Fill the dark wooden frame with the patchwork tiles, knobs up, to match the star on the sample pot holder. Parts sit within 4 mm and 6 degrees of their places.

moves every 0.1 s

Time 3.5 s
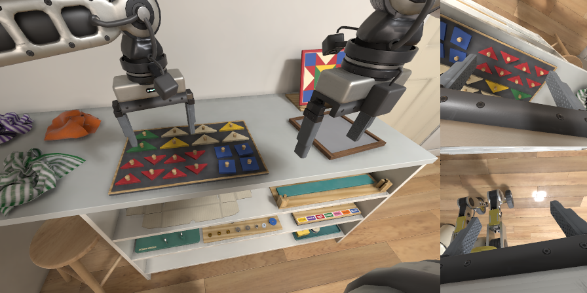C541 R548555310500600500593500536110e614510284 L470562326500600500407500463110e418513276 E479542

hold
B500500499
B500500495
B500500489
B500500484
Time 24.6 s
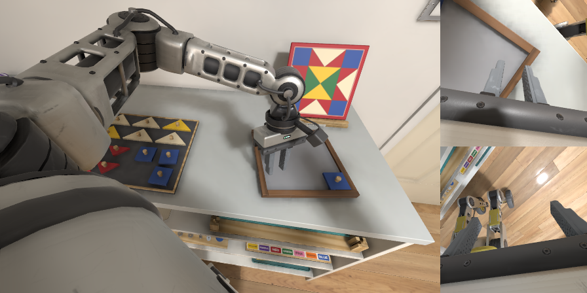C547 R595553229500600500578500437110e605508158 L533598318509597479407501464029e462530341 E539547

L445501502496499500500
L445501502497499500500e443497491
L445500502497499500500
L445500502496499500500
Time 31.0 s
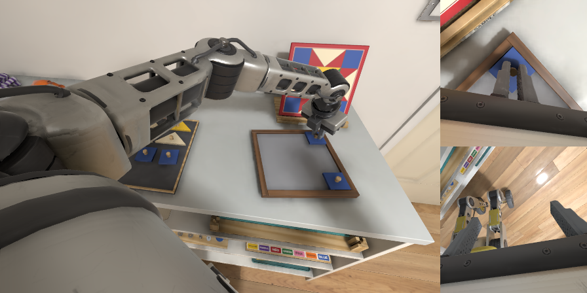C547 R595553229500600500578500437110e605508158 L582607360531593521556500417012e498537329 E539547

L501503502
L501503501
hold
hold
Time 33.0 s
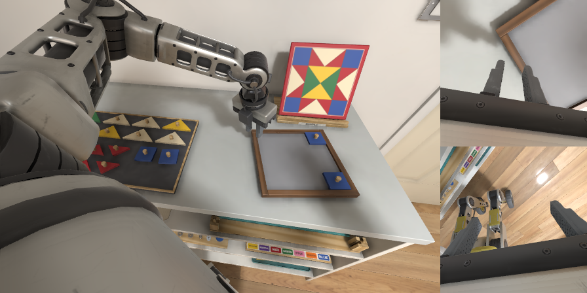C547 R595552229500600500578500437110e605508158 L523598353516597517573500431029e449524340 E539547

L435501492496493504500
L435501492496494504500
L436501492496494504500
L435501492495493504500
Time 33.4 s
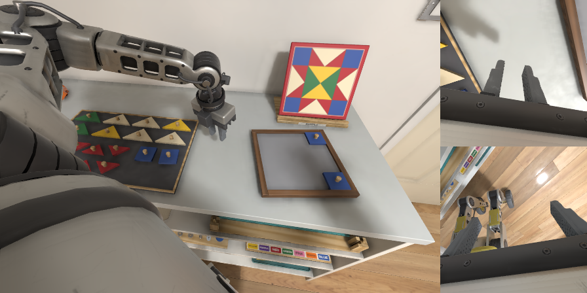C547 R595552229500600500578500437110e605508158 L495598350510599512579500439029e424526332 E539547

L435501492495493504500
L435501491495493504500
L435501492496493504500
L435502492496493504500
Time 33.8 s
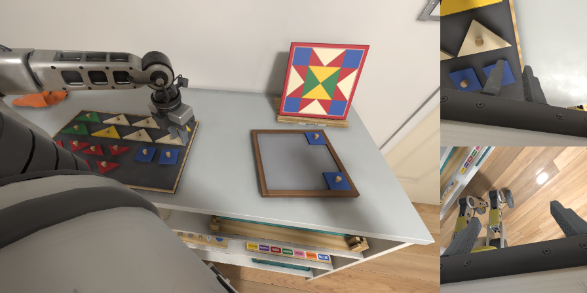C547 R595552229500600500578500437110e605508158 L466599346504600507585500448029e402532315 E539547

L437503492495494503500e468517452
L444505492495495503500e476516457
L454508494496495503500
L469510496
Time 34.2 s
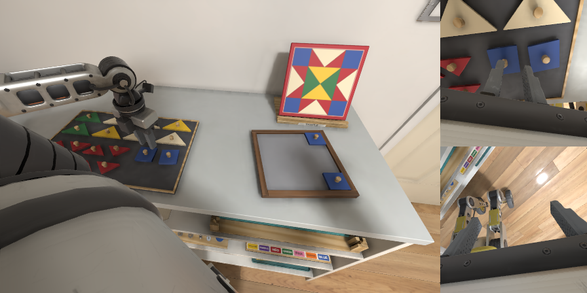C547 R595553229500600500578500437110e605508158 L444602343500600501589500455029e391539296 E539547

L483510498499498501500
L492506499
hold
hold
hold
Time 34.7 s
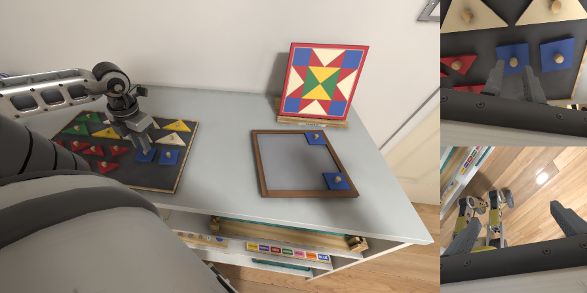C547 R595553229500600500578500437110e605508158 L441604342500600500590500456029e389539293 E539547

L500506501
L500512501
L500513501
L500510500
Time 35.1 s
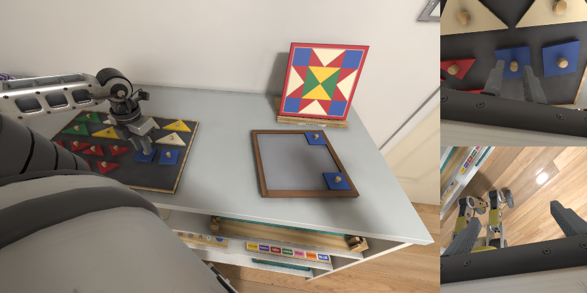C547 R595553229500600500578500437110e605508158 L441608343500600500590500456029e390539294 E539547

L501506500
L500504500
hold
hold
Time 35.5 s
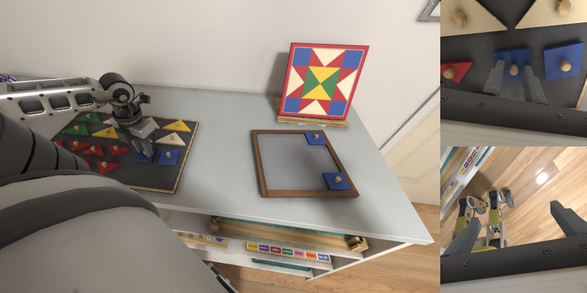C547 R595553229500600500578500437110e605508158 L441610343500600500590500456029e390538295 E539547

L500500500500500500471
hold
hold
L500500500
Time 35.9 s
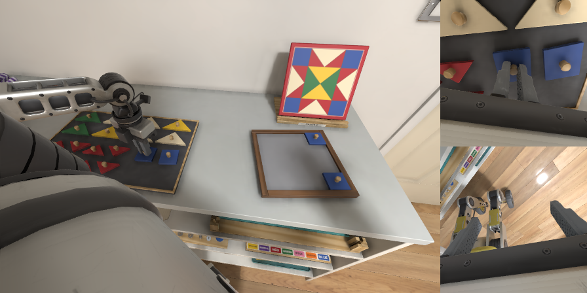C547 R595553229500600500578500437110e605508158 L441610343500600500590500456012e390538295 E539547

hold
hold
L502487500
L508475501
L528475504500499500500e510497522
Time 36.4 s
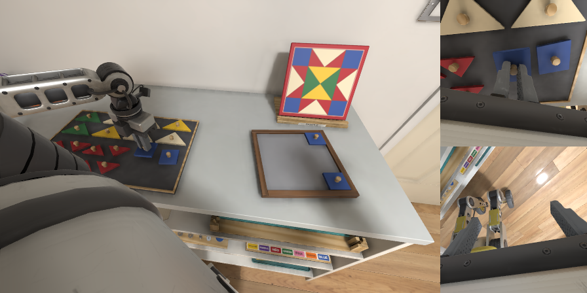C547 R595553229500600500578500437110e605508158 L444603343500600500590500456012e390538295 E539547

L549480509e521491543
L560487511500499500500
L563494511500498500500
L564499510500498500500
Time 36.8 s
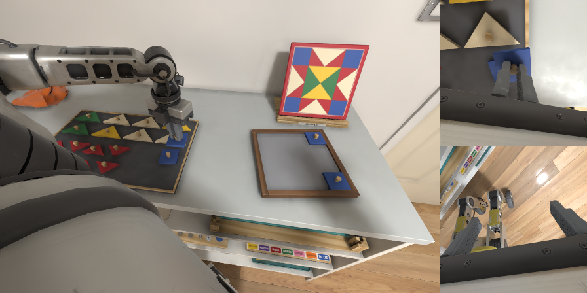C547 R595552229500600500578500437110e605508158 L471598348499600500591501458012e403532317 E539547

L564500510500498499500e553481545
L564500511500498499500e557481539
L564500511500498499500
L564500510
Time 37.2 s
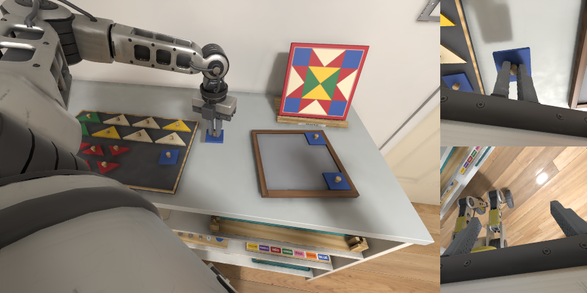C547 R595553229500600500578500437110e605508158 L499598352499600500592500461012e429525335 E539547

L563500511500499499500
L563501511501498499500
L562502511501498499500
L556504510
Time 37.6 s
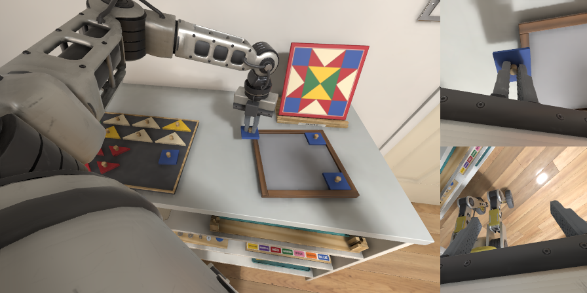C547 R595553229500600500578500437110e605508158 L527599357500600500593500463012e456524341 E539547

L546506508500499500500
L531508506
L517508504
L506505503501500499500
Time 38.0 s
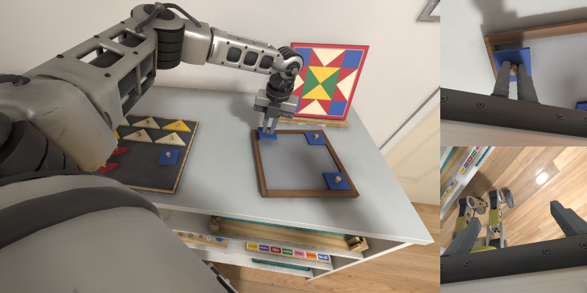C547 R595553229500600500578500437110e605508158 L539602359499600499593500464012e472528340 E539547

hold
hold
hold
hold
L500506500500499500500
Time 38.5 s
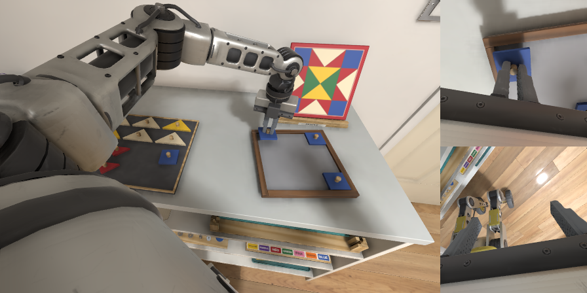C547 R595553229500600500578500437110e605508158 L539602359500600500593500464012e473528340 E539547

L500512500
L500512500
L500509501
L499507502
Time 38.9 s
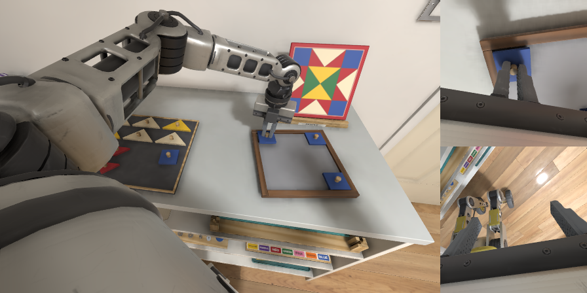C547 R595553229500600500578500437110e605508158 L539607359500600500594500465012e473530340 E539547

L498505502
L499503501
L499503501
hold
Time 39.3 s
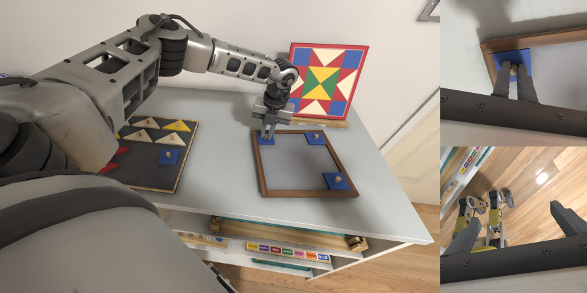C547 R595553229500600500578500437110e605508158 L539608360500600500594500465012e473531340 E539547

hold
L500500501500500500517
hold
hold
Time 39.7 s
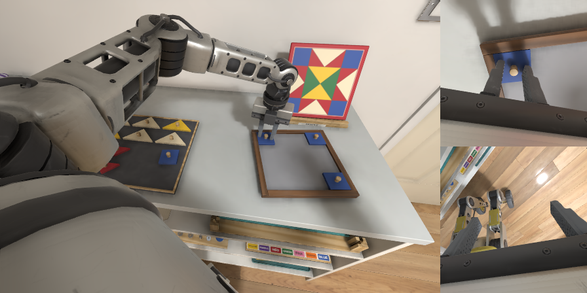C547 R595553229500600500578500437110e605508158 L539609360500600500594500465029e473531340 E539547

L500500499
L500498499
L497489499500501500500
L491480498500504500500e489486502
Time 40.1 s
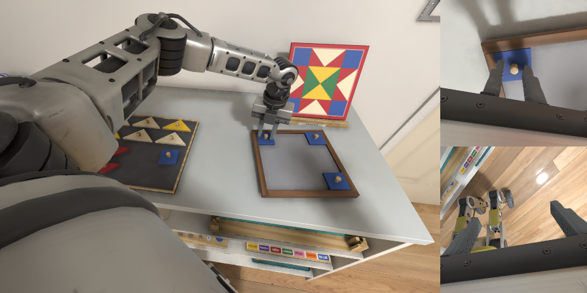C547 R595553229500600500578500437110e605508158 L538607360500600500593500464029e472530340 E539547

L472479494500513500500e468481503
L453483488500523500500e449485503
L443490486500527501500
L440496485500529501500
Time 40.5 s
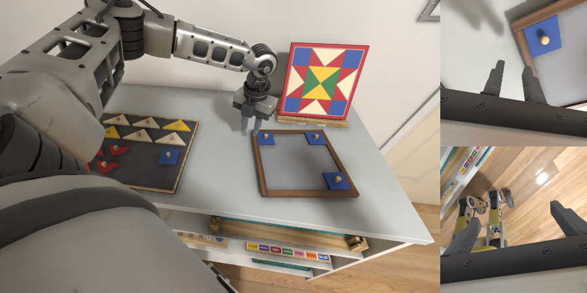C547 R595553229500600500578500437110e605508158 L520599355500600501579500438029e453524341 E539547

L439500484499530501500
L439500485499529500500
L439500485499529500500
L439500485500529501500
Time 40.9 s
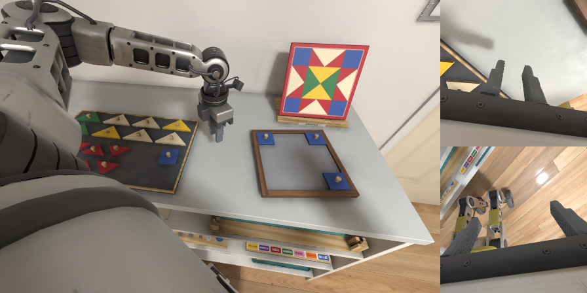C547 R595553229500600500578500437110e605508158 L494599349501600500544500410029e425526333 E539547

L439501485500529501500
L441503485499529501500
L448506487499525501500
L458508490500520501500
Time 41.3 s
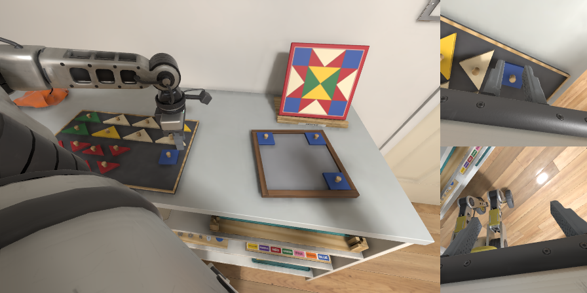C547 R595553229500600500578500437110e605508158 L468600342500600500503500400029e403532316 E539547

L472509493500514501500
L484510496500508501500
hold
L498502500
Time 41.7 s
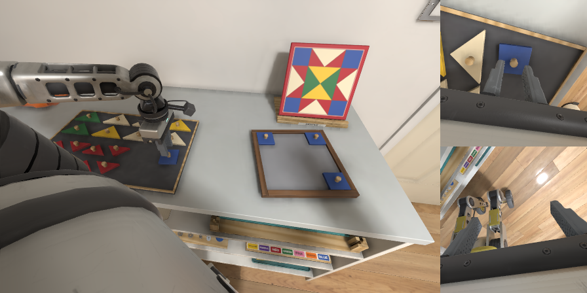C547 R595553229500600500578500437110e605508158 L460604340500600500489500401029e397534308 E539547

hold
hold
L500506500
L500511500
L500512500
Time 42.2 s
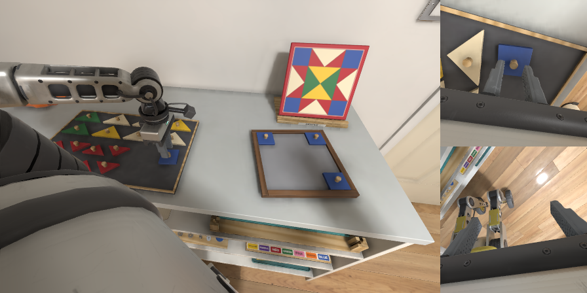C547 R595553229500600500578500437110e605508158 L460606340500600500489500401029e397534309 E539547

L500511500
L501507500
L501503500
hold
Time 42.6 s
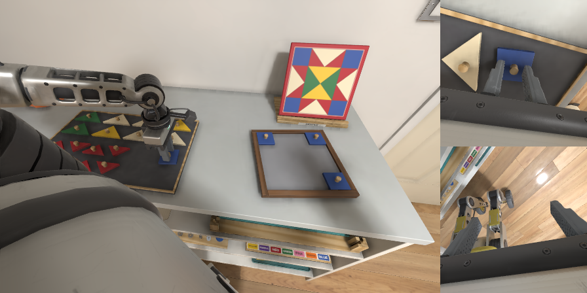C547 R595553229500600500578500437110e605508158 L460609340499600500489500401029e398534310 E539547

hold
L500500500500500500471
hold
hold
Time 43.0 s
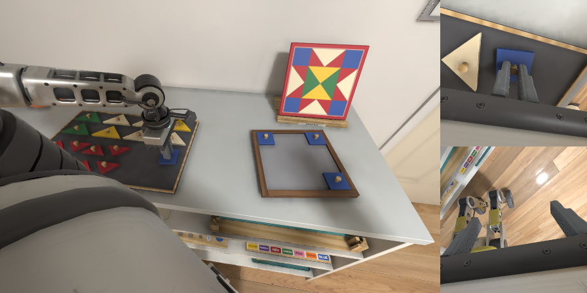C547 R595553229500600500578500437110e605508158 L460609340499600500489500401012e398534310 E539547

hold
hold
hold
L502488500500501499500e497503495
L507476498500504499500e500504498
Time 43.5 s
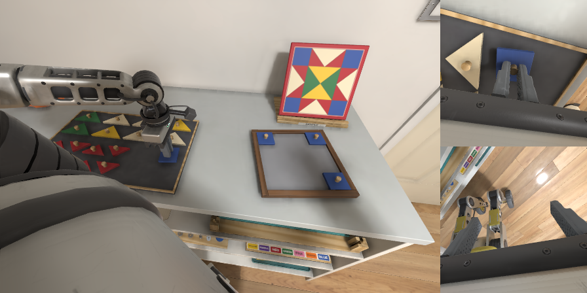C547 R595553229500600500578500437110e605508158 L460607340500600500489500401012e398534309 E539547

L526475492500515500500
L546480487500526501500
L556487484499532501500
L559494483499534500500
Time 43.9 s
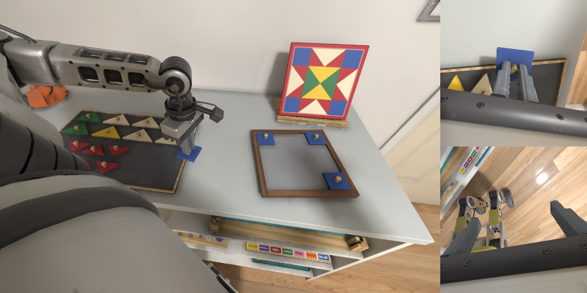C547 R595553229500600500578500437110e605508158 L481598334499600500449500414012e409530322 E539547

L561498483500534499500e558482540
L561500483500534499500e564483534
L561500483499534499500
L561500482499534499500
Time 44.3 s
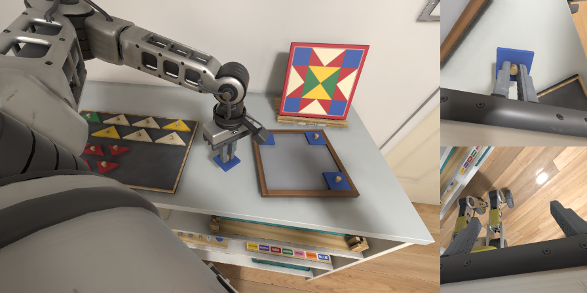C547 R595553229500600500578500437110e605508158 L508598326499600500413499451012e436523337 E539547

L561501483500534499500
L560502483500534499500
L553504485500530499500e556500500
L543506488500524499500
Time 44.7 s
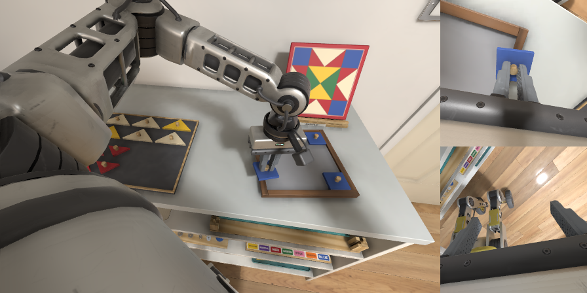C547 R595553229500600500578500437110e605508158 L533599319500600500400500497012e465523340 E539547

L529508493500516500500
L516508497500509500500
L507505499500504499500
L502502500
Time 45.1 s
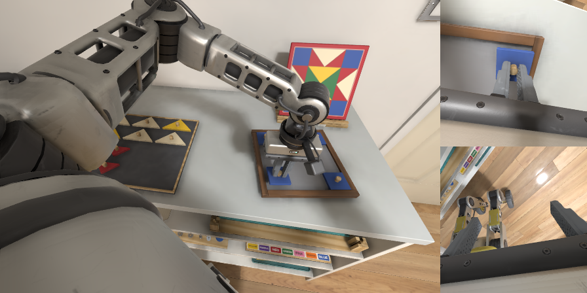C547 R595553229500600500578500437110e605508158 L539602318500600500401500510012e474525339 E539547

hold
hold
L499506500
L499511500
L500512500
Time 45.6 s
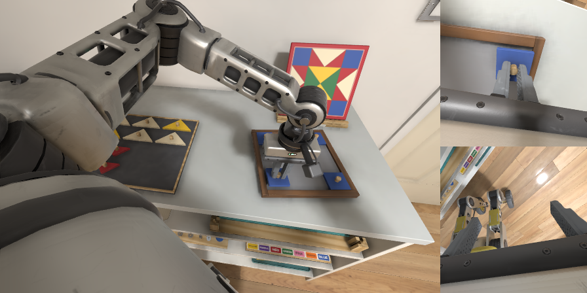C547 R595553229500600500578500437110e605508158 L539604318500600500400500510012e475526339 E539547

L500510500
L499507499
L498505498
L498504498
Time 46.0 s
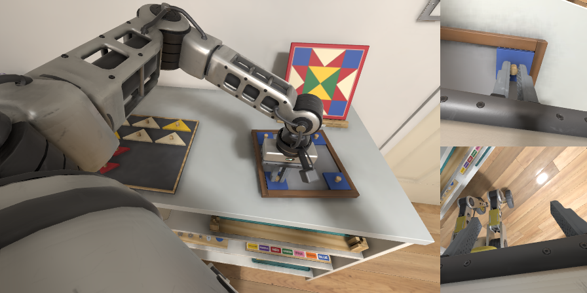C547 R595553229500600500578500437110e605508158 L539608317500600500400500510012e475528339 E539547

hold
L499501500
hold
hold
L500501500500500500517
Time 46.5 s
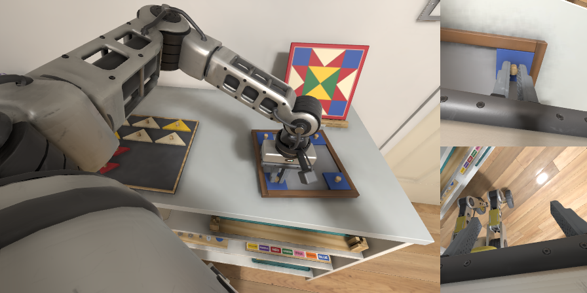C547 R595553229500600500578500437110e605508158 L539608317500600500401500510012e475528339 E539547

hold
hold
hold
L499494500
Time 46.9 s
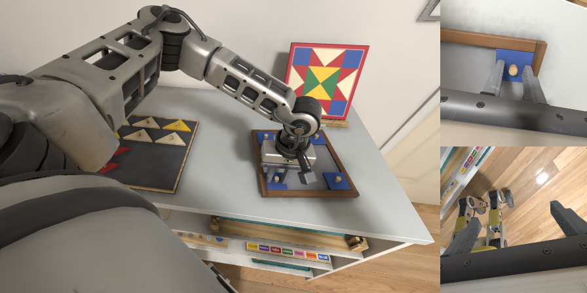C547 R595553229500600500578500437110e605508158 L539609317500600500401500510029e475528339 E539547

L496483502
L485478507500498500500
L468481514500495501500
L456487519500494500500e451491503
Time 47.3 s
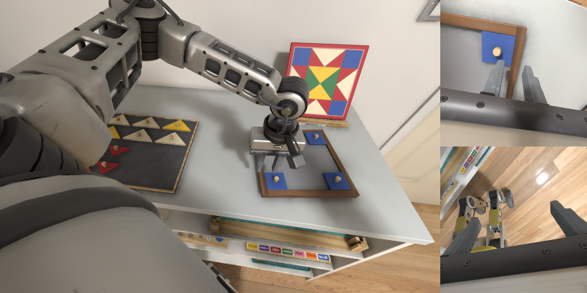C547 R595553229500600500578500437110e605508158 L528600321500600500400500505029e465524341 E539547

L452493520500494500500e446495500
L452497520500493500500e448498495
L452500520500493501500
L452500520500493501500
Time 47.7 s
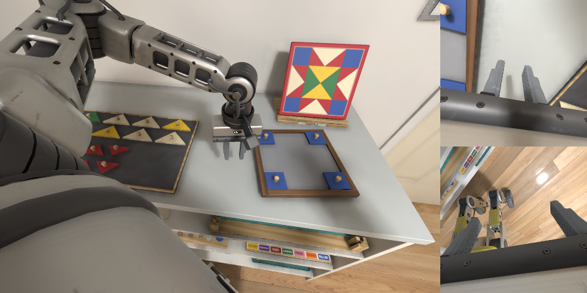C547 R595552229500600500578500437110e605508158 L507599330500600500400500495029e441523339 E539547

L451500521500494501500
L451500521500494501500
L452500521500493500500
L451500520500493500500
